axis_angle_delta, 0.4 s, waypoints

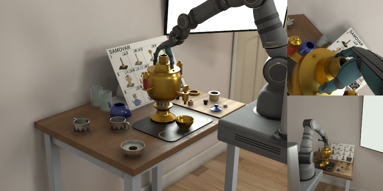R 547 27 254, 0 0 -100, 100 0 0, 76, tips 13 -4 104, 20 84 106, 5 86 105. Base. Camera -526 1292 730, 64 -68 -35, -73 -68 -1

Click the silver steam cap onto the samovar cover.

position: 0.0 0.0 1.8; rotation: -0.01 -0.05 1.00 0.3; gripper: 7.8; thumb: -0.1 -0.3 0.0; index: 0.0 0.1 0.0; middle: 0.0 -0.2 0.0
base: 0.0 0.0 0.0
